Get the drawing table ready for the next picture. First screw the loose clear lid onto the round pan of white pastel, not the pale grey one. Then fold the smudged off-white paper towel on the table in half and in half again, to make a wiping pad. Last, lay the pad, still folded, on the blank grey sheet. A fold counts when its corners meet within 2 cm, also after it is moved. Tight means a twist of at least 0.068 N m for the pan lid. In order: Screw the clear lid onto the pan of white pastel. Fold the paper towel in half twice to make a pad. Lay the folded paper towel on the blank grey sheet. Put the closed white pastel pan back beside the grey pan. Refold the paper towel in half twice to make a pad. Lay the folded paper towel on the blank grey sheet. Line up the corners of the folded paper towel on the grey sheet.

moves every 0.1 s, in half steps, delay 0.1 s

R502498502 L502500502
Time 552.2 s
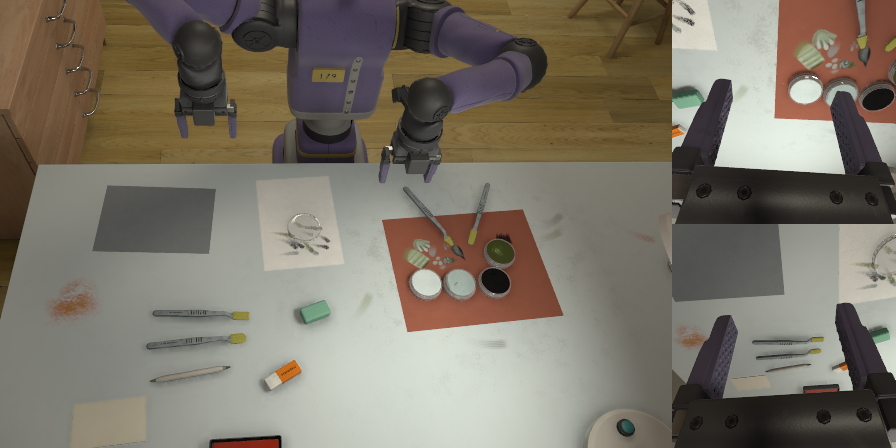C557 R466690415500600500600500509068e435645463 L550698404500600500600500509068e593659439

R500498504
R496500506500504498500
R487502507498508496500 L502498504
R479506510499514494500e487512513
R475510516501518490500e484516519
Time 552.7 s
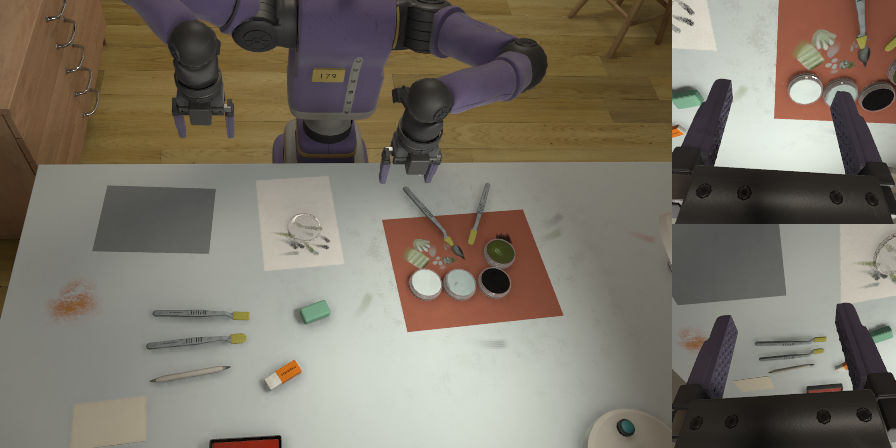C557 R464690416503600500600497504068e432647465 L550698404500600500600500509068e594659439

R472516518501522486500e478528520
R474522520504524482500e474538522
R478530520506524478500e474546520
R488538519506522476500e475556516
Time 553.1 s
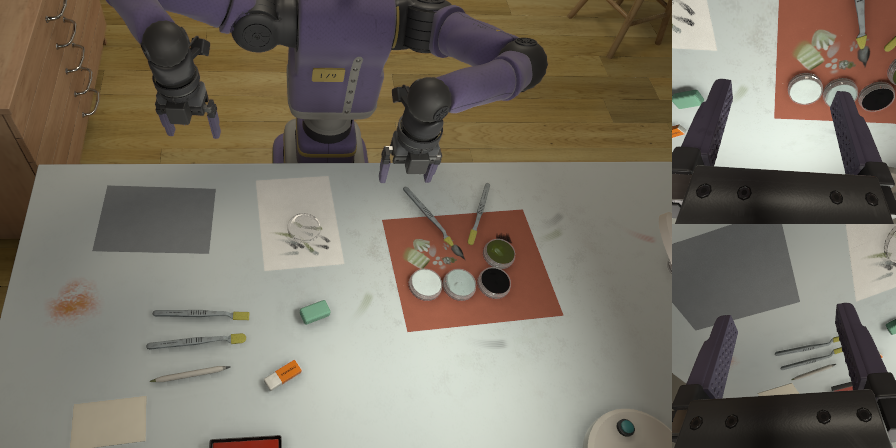C557 R458695419515599500598485487068e426656471 L550698404500600500600500509068e594659439

R505546516508518473500e477566508
R519550510509514471500e482574496
R536552501508510473500e490576479
R553552494510504477500
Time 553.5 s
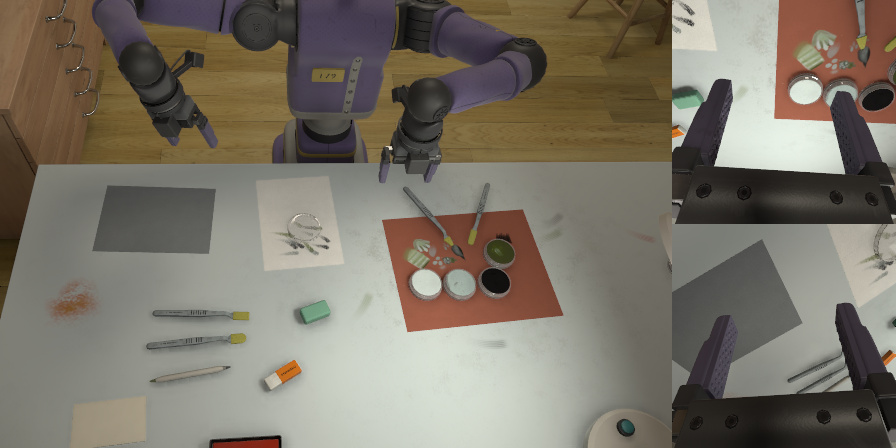C557 R460706421537593502590465473068e422672471 L550698404500600500600500509068e594659439

R569548488510498481500e507588444
R584540483507494485500e518568435
R594530482505486490500e529550424
R598522484504482498500e542534411
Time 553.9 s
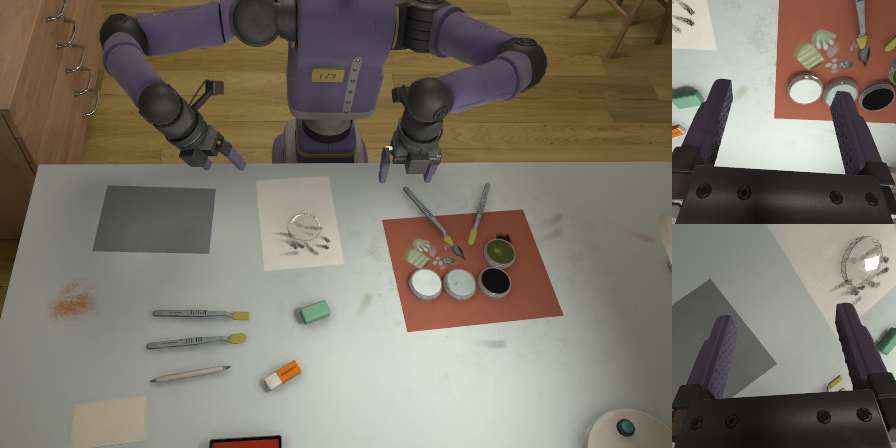C557 R476716417549587510585455472068e426686458 L550698404500600500600500509068e594659439

R597514488499478508500e548514412
R589510494495478516500e551496418
R577508497492478521500e553476424
R562506497488480525500e558466431
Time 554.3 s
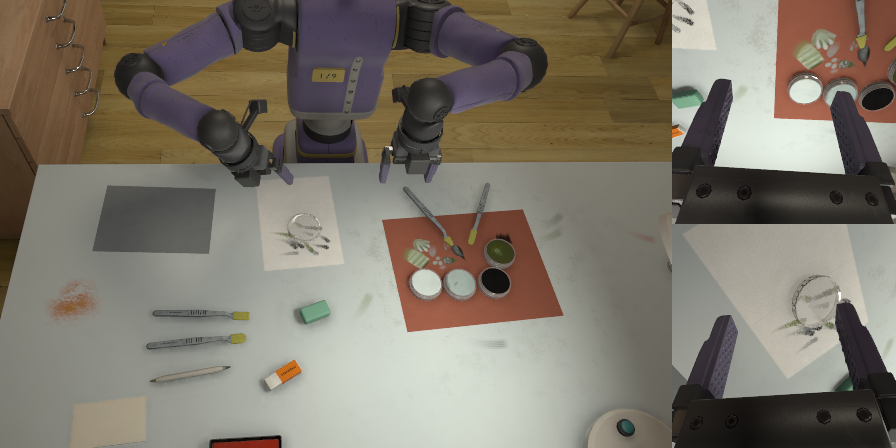C557 R497720414540590518592462487068e437686439 L550698404500600500600500509068e594659439

R548504498486482527500e557460443
R534504497484486527500e554454454
R521502494484490527500e547456466
R511500493484492525500e540460475
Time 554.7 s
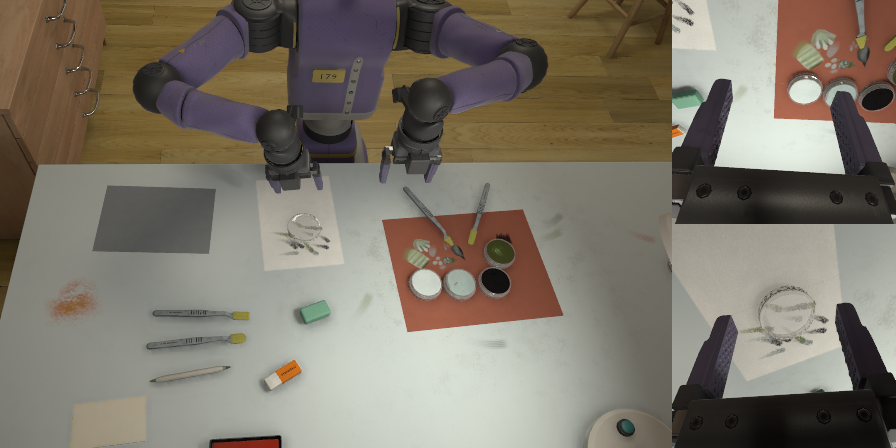C557 R506721413520597512598480501068e445678431 L550698404500600500600500509068e594659439

R505500492484494521500e534466483
R501500494488496517500e527474486
R500498496493496511500
R500498500496498506500e510488497
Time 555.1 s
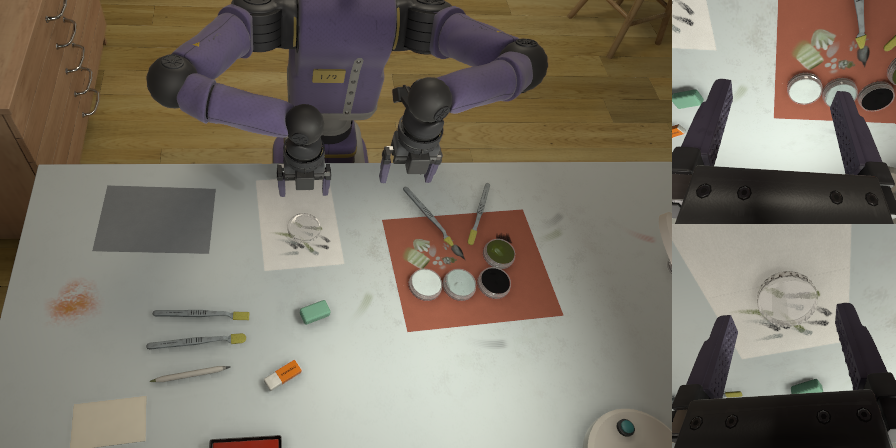C557 R507722411502600502600498508068e453670427 L550698404500600500600500509068e594659439

hold
hold
R500498502
hold
hold
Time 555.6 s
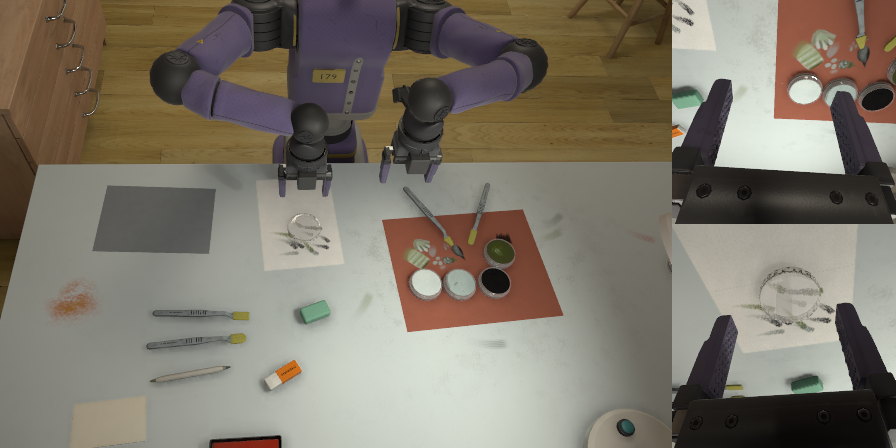C557 R507722411500600500600500508068e454669427 L550698404500600500600500509068e594659439

R500498504
hold
hold
R502506498500496500500 L502504496500490500500
R503516492500494500500 L505512486500476500500
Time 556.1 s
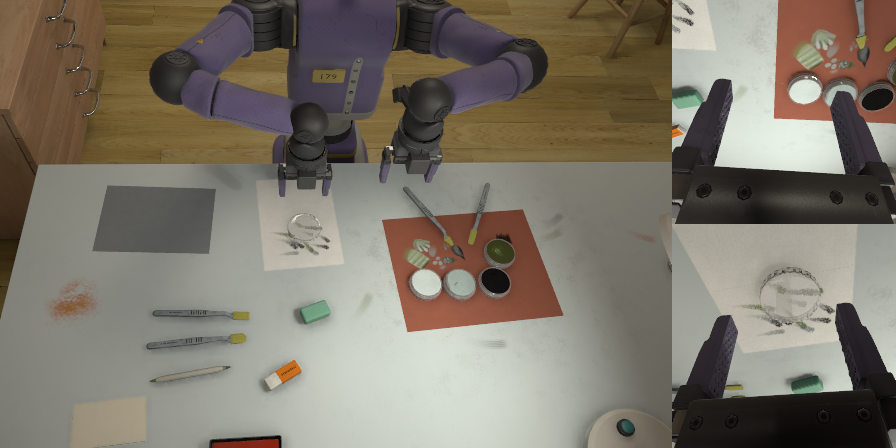C557 R507722411500600500600500510068e454669427 L550698404500600500599500512068e593660439

R503530486500488500500 L510522475500458500500
R504536482500484500500 L515528465498442500500
R501532486498486502500 L517532461498434500500
R499522494498488500500 L518534459500430500500
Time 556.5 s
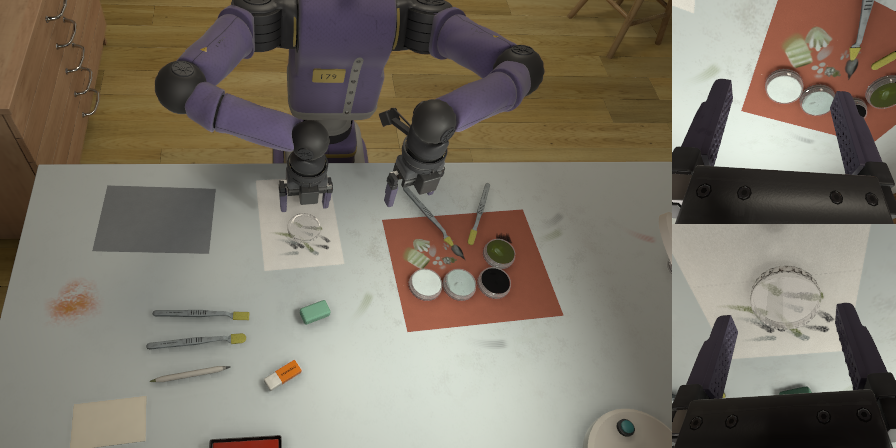C557 R508729407500600500598500519068e456673425 L553705396500600500586500550068e592662437

R498510500 L518536457500428500500
L520536458498428500500
R500498502 L520536458498428500500
L518536457498428500500
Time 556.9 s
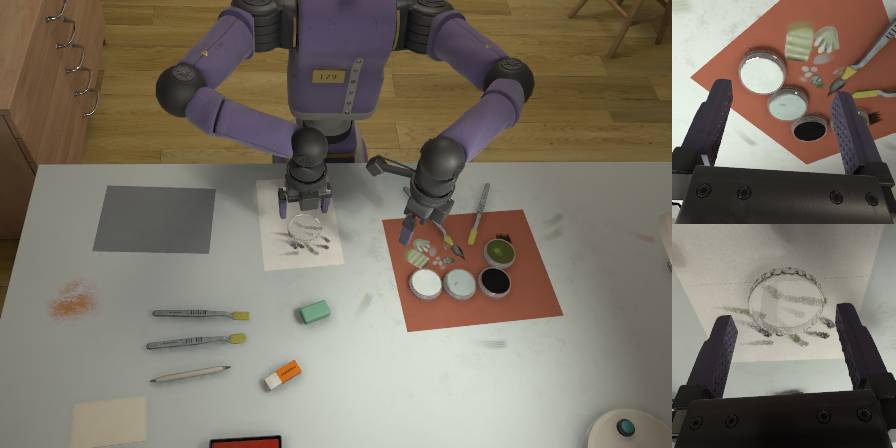C557 R508731406500600500597500522068e455674425 L557713386500600501547499588068e588667433

L518536457498430500500
L517538461498434500500
L517546471498448500500
L516550481498464500500
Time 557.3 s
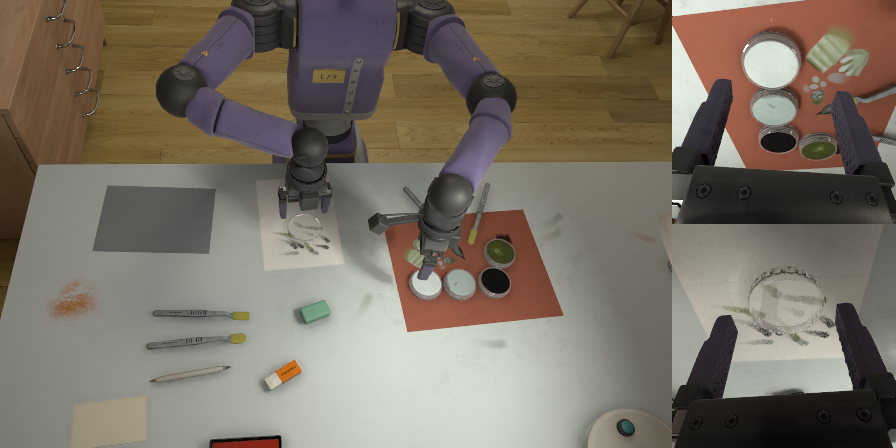C557 R508731406500600500598500522068e455674425 L561723377500600501500499600068e582673430

L513542491498480500500
L508530501
L503516506
hold
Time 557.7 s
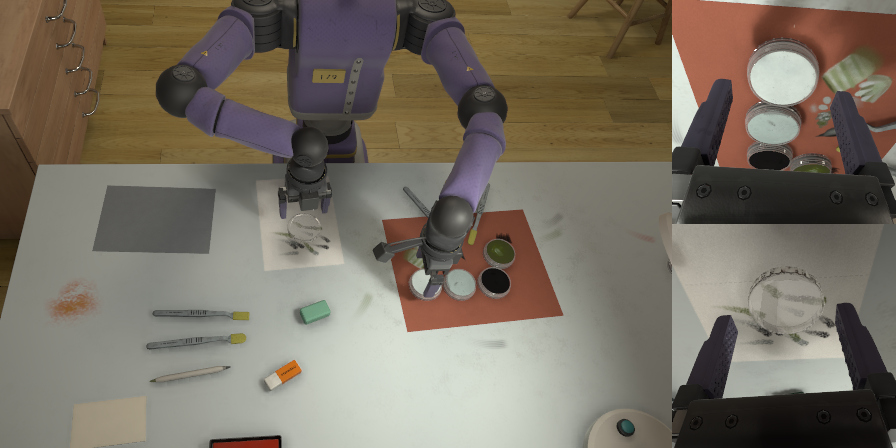C557 R508731406500600500598500522068e455674425 L563730375500600500491500600068e581677429

hold
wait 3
L501496508
L501496510
hold
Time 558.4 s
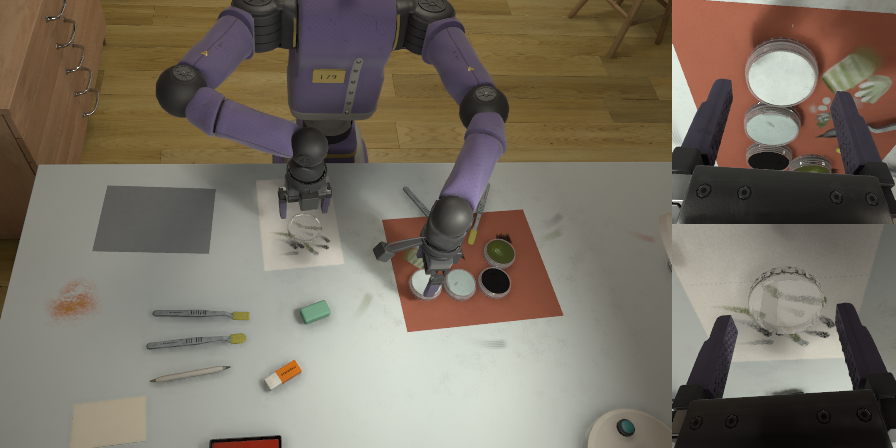C557 R508731406500600500598500522068e455674425 L563730375500600500491500600068e582676429

L499498506
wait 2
R500504500 L501504506
R502510496 L506512504
R503518492 L510520505
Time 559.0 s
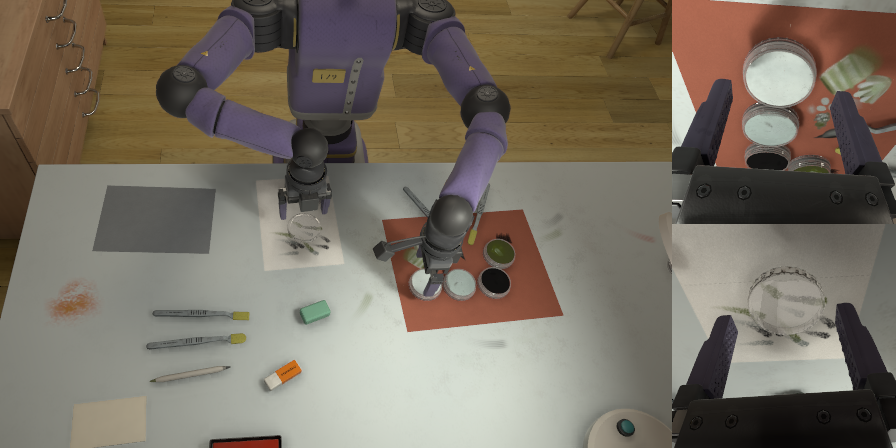C557 R508732406500600500598500522068e456674425 L564731375500600500491500600068e582677429

R503526490 L510528505
R503526492 L508530503
R500522496 L504528504
R500516500 L501520506
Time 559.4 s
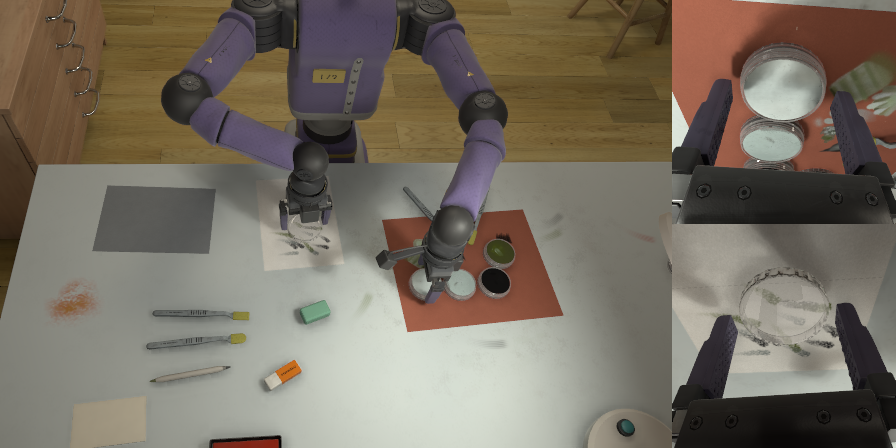C557 R508738403500600500598500522068e457677424 L565738375500600500491500600068e582681429

R500510502 L499512506
R500506502 L499504506
hold
hold
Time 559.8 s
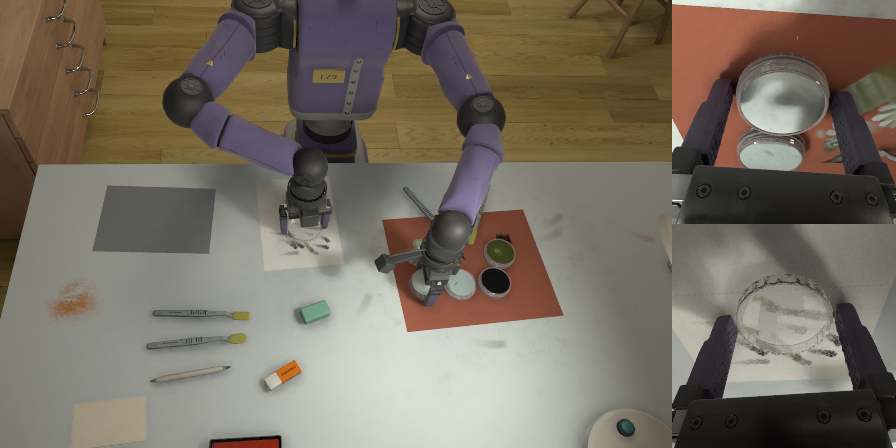C557 R508740403500600500598500522068e458679424 L565740375500600500492500600068e582682429

R500498504500500500487 L500498504500500500487
hold
R500498502
hold
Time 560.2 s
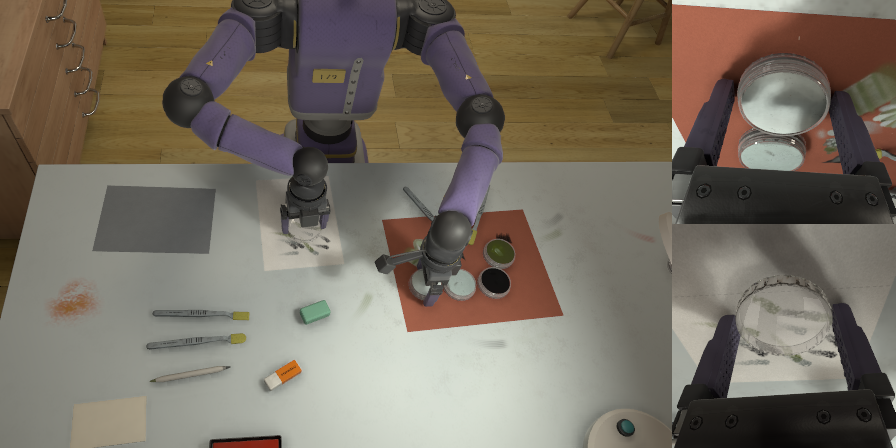C557 R508740403500600500598500522063e458678424 L565740375500600500491500600061e581682429

hold
hold
R500498502500500500490 L499498506500500500492
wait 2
L499490506
L499482508
L491476513500492500500
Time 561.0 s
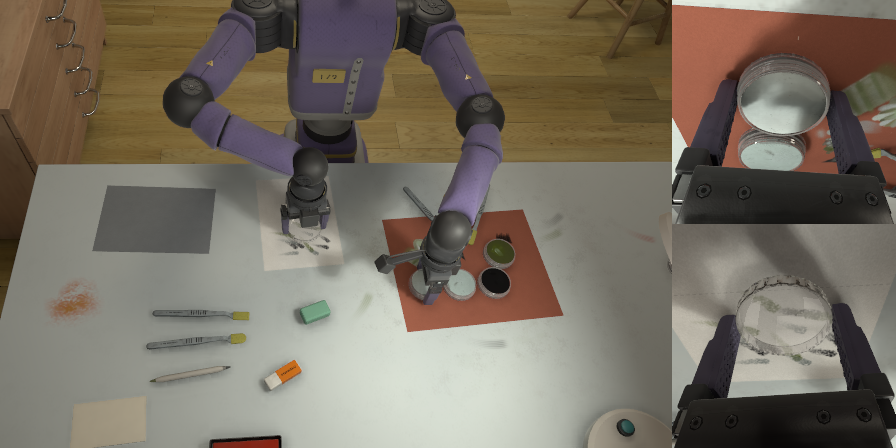C557 R508739403500600500598500522063e458678424 L565739375500600500492500600060e582681429

L480472518500482500500e500478502
L465480529500470500500
L451490538500458500500
L442496543500450500500
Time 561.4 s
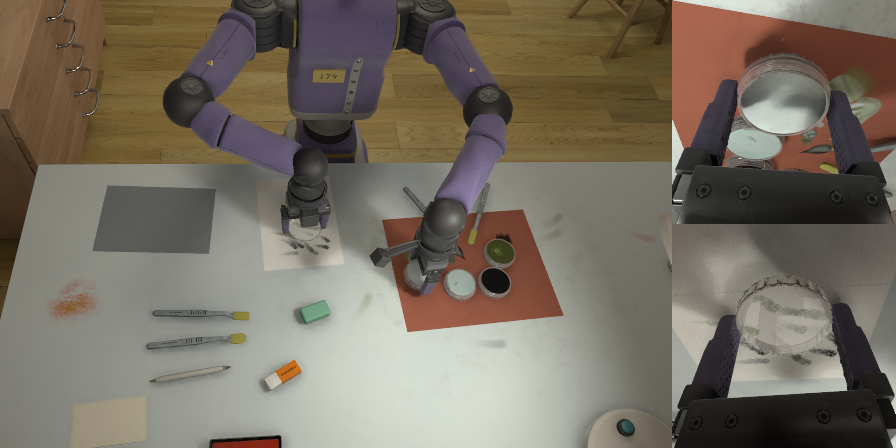C557 R508739403500600500598500522063e458678424 L559734380500600500474500597060e584676430

L440498545500448500500
L440500545500448500500
L440502543500448502500
L451506538500458502500
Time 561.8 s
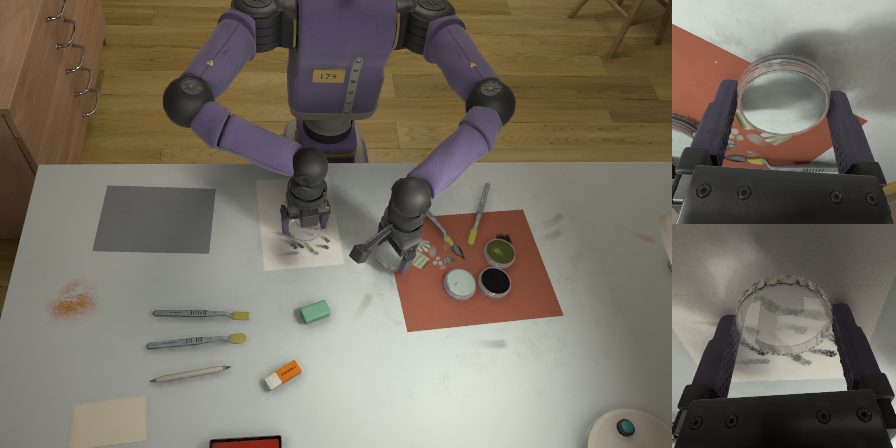C557 R508739403500600500598500522063e458678424 L546734389500600499438501579060e583674430

L463512529502468500500
L479518516502482500500
L493522507500494500500
L500518504
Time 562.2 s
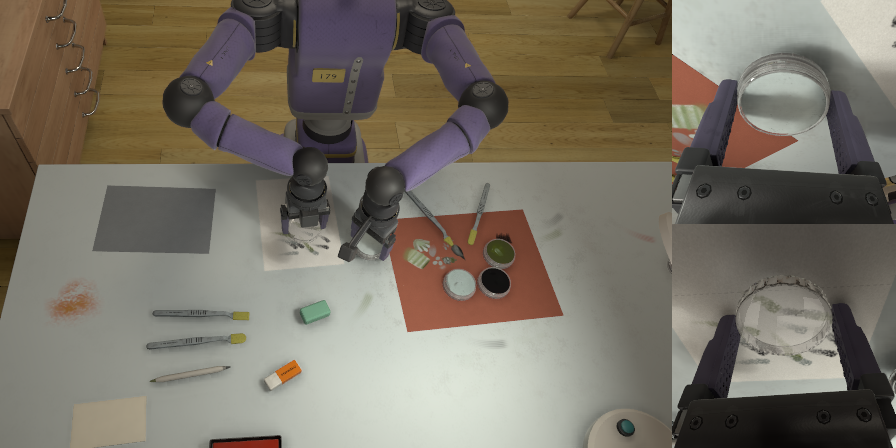C557 R508739403500600500598500522063e458678424 L539738393500600500424500565060e580675429

L502510504498500500510
R500496504 L502504504
R500494504
R500492502 L500492502
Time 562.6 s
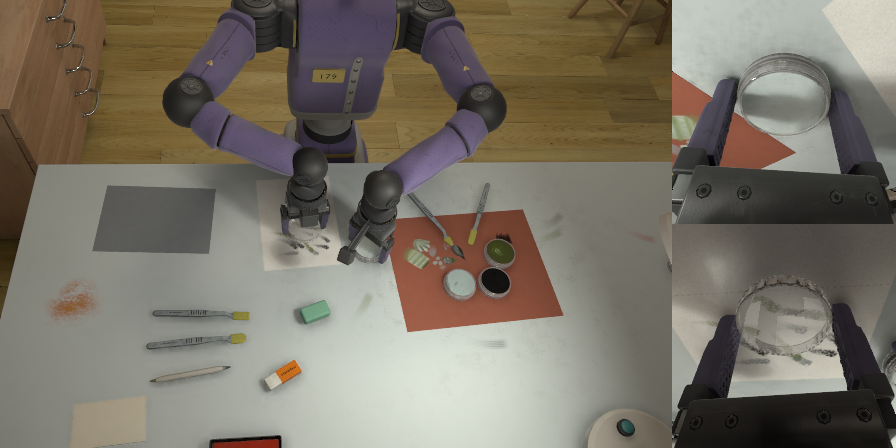C557 R508739403500600500598500522063e458678424 L539740394500600500424501565068e580676429

R502490502 L502482502500498502500
R502488502 L504470504502494504500
R500486502 L509460507501486508500
R500486502 L519460508503468516500
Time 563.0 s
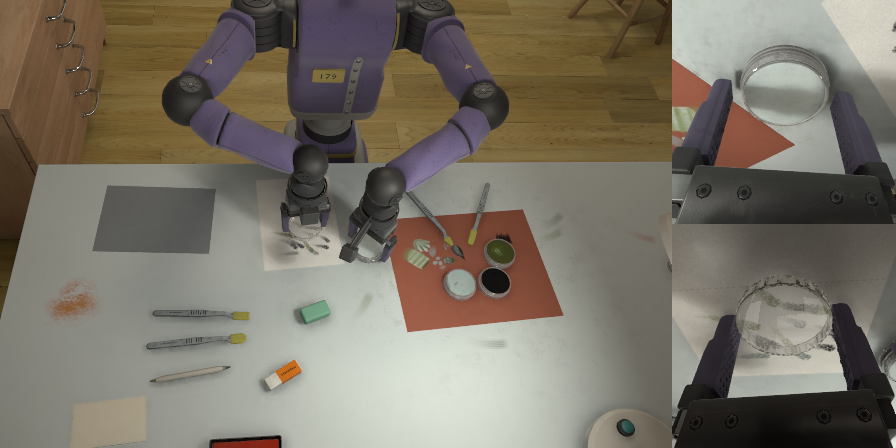C557 R508737403500600500598500522063e457677424 L540735394498600500421498562068e583673430

R502486504 L529464511506452525500
R502486504 L537464513510440529500
R502486502 L541466514513434533500
R504486500 L541468516519434534500e557504539
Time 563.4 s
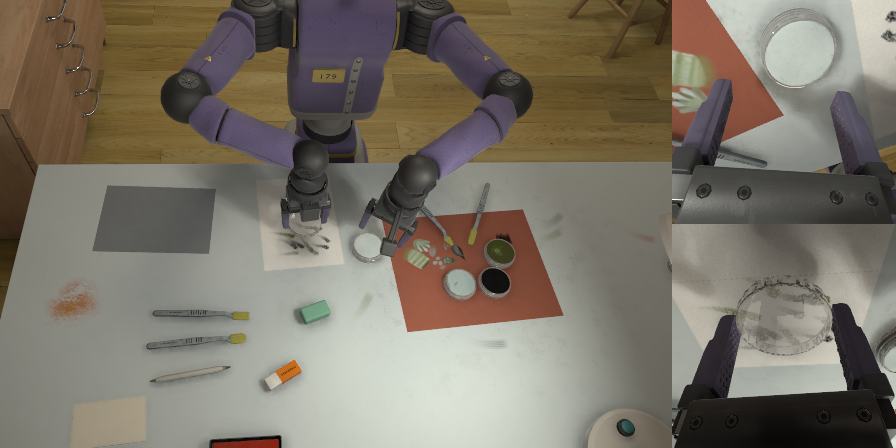C557 R508734403500600500598500522063e457676424 L546727396478598501406479526068e597672437

R508488501498498500500 L541468516525434534500e549500540
R524490498494496499500 L541466514529436535500e541508536
R541492493492492497500 L541466514533440533500
R553494489490490495500 L541466514537442533500
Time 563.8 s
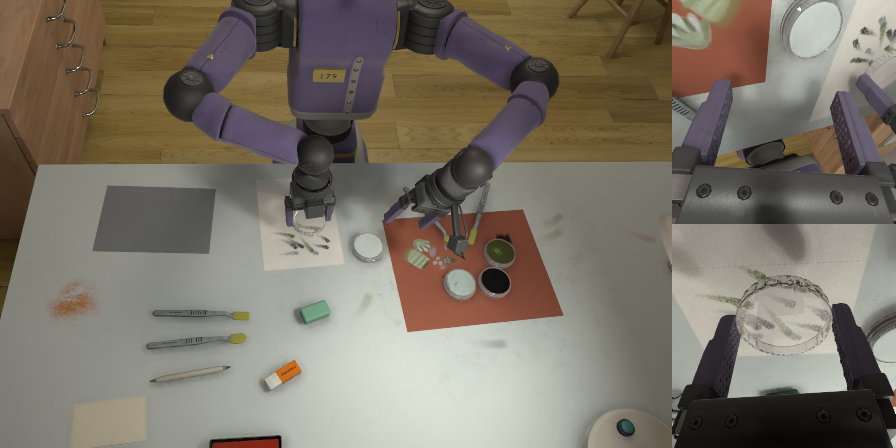C557 R513732403500600498597500525063e461675423 L556720398452588502415455472068e608673447

R561494487488490495500 L541464516541442534500
R563494487488490495500 L541464516545446532500
R563494487488490495500e555494491 L539464515547450532500
R561496487488490495500e557496493 L539464513551454533500
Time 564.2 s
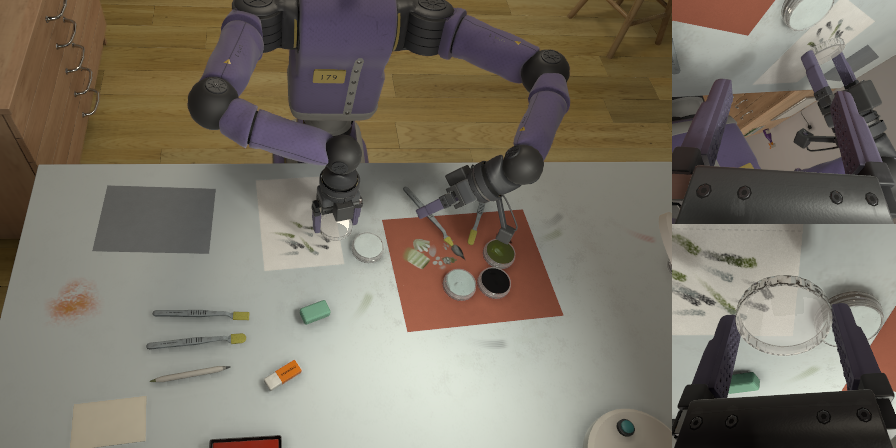C557 R527731399504599490595499532063e473674420 L566712401430572502451454426068e614675456

R553496489488490497500 L539464513555458533500
R539496491490492497500 L537466513556462531500
R522498496494496497500 L535468513552468529500
R510498501 L525474510538478521500
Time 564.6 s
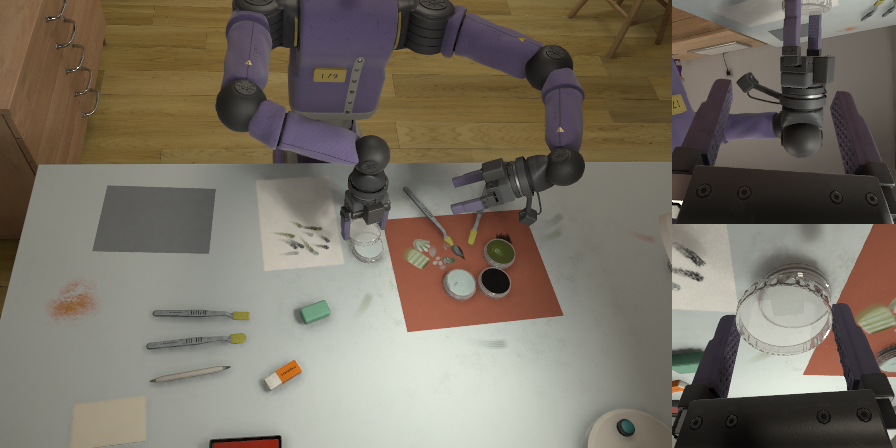C557 R538730396507598483592500538063e481674419 L575704403414551503487484402068e616676459

L513484509525488512500
L503492506514496505500
R496498502500498500500
L498498504500500500500
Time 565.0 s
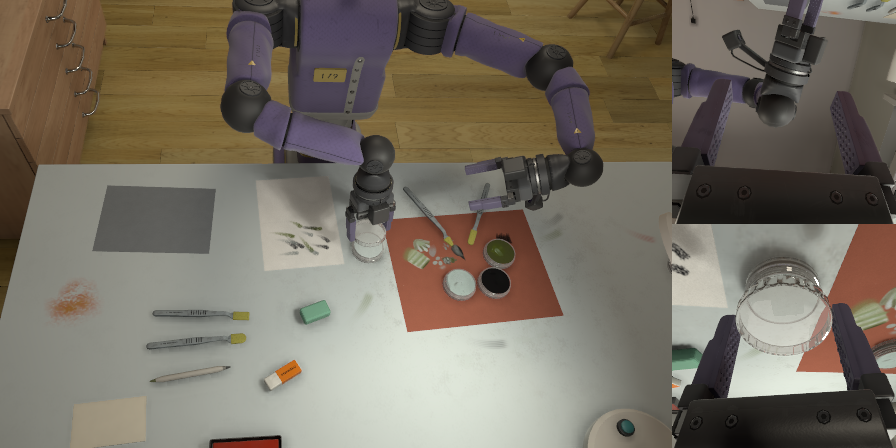C557 R538730396507598483592500539063e481674419 L578701404409542503496500400068e616677459

hold
hold
hold
L494498501
R496500504 L494500499
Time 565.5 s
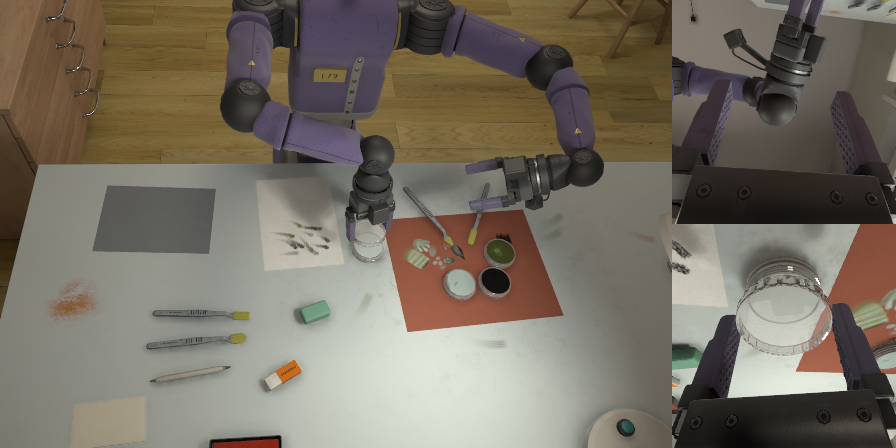C557 R538730396507598483592500539063e481674419 L579701404409542503496500400068e616677459

hold
hold
R498498502
hold
R498506502
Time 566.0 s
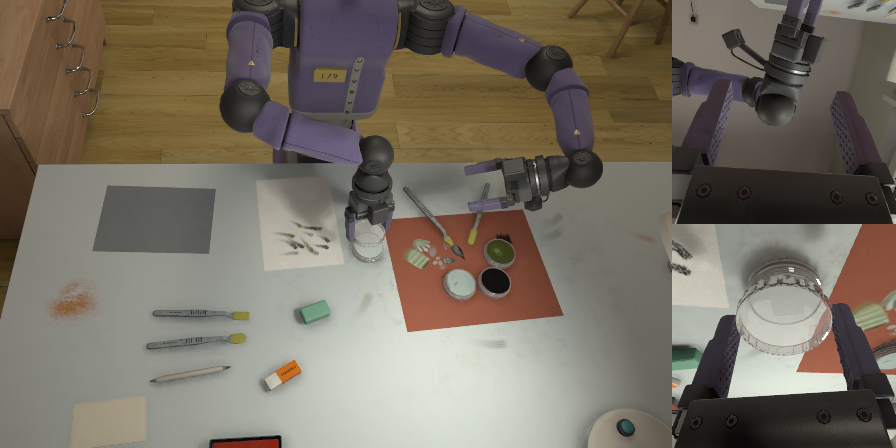C557 R538730396507598483592500539063e481674419 L578702404409542503496500400068e616677459

R500518500
R500522498
R500516496
R500510496
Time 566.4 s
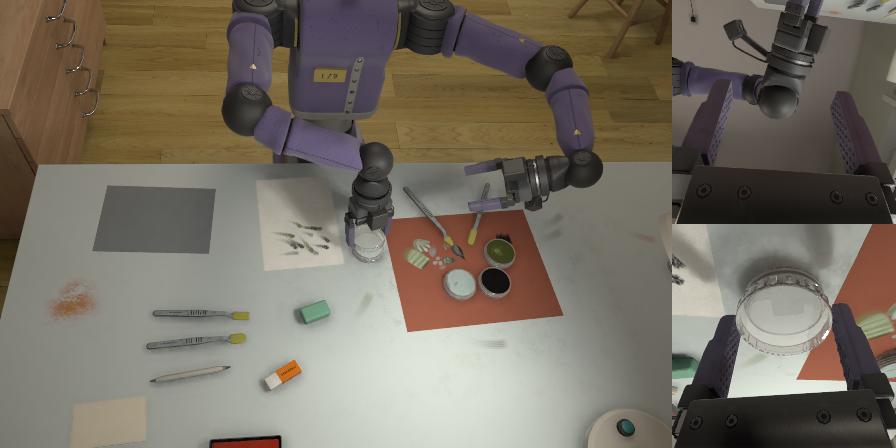C557 R539734395507598483592500539063e482677419 L578702404409542503496500400068e616677459

R502504496
R503502494
R500502496504500500500
R498502500512500505500
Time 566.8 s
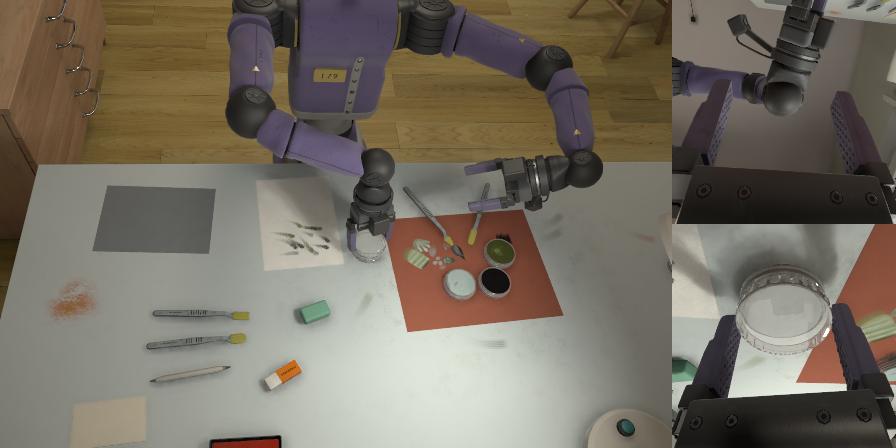C557 R539736394507598484592500539062e483678419 L578702404409542503496500400068e616677459

R498502502517500508500
R498504500517502508500
R498504502515500507500
R498504504512500505500
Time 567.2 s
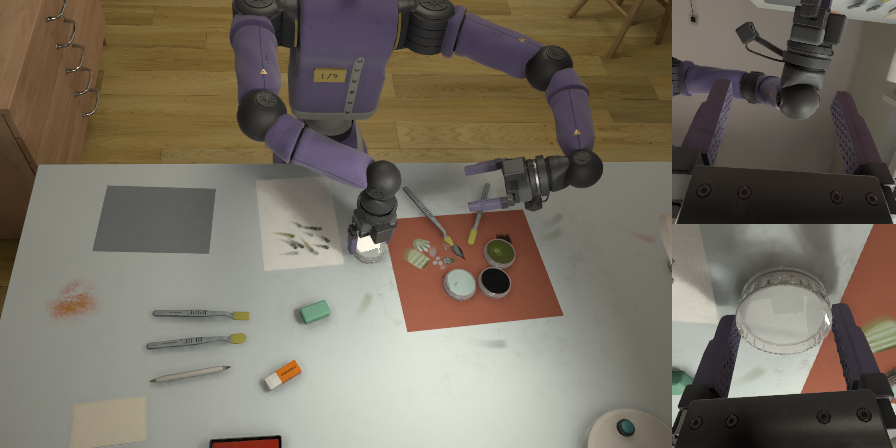C557 R539737393501600497592500539062e489680420 L578702404409542503496500400068e616677459

R498504504506500503500
R498504504
hold
hold
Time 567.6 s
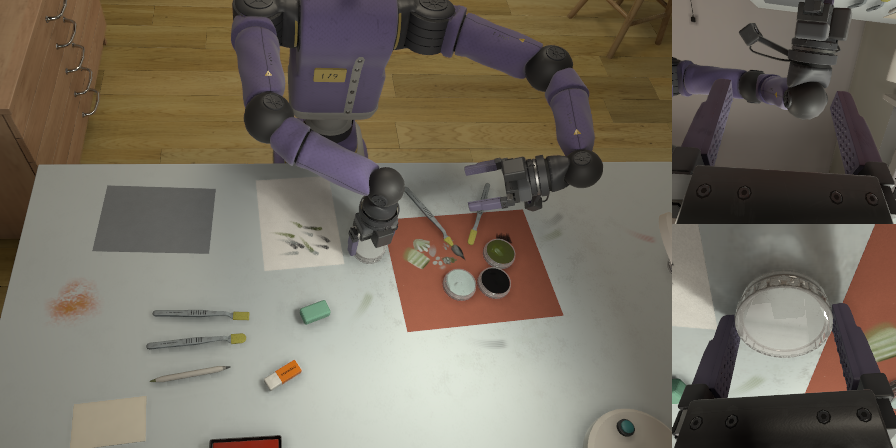C557 R540738393500600500592500539062e490680420 L578702404409542503496500400068e616677459

hold
R498508502500514500500
R498518502500532500500
R496520502500552500500
R496520502500572500500
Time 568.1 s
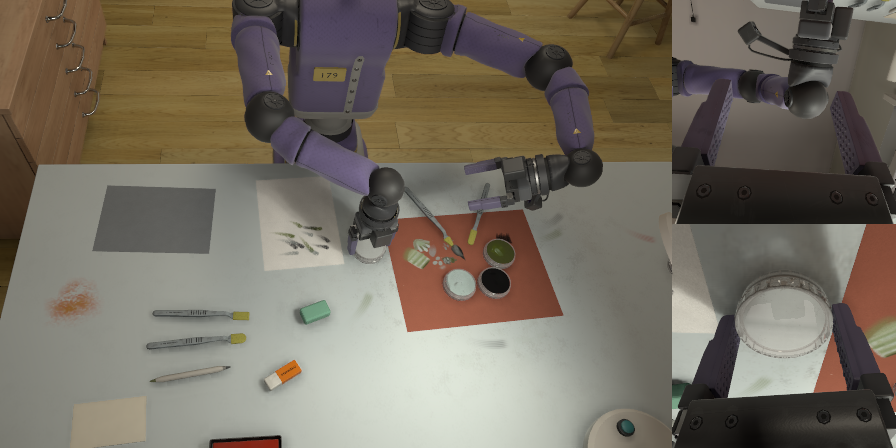C557 R540738393500600500597500523062e491681420 L578701404409542503496500400068e616677459

R496520502500590500500
R496520502500598500500
R496520502500602500500
R496520502500602500500
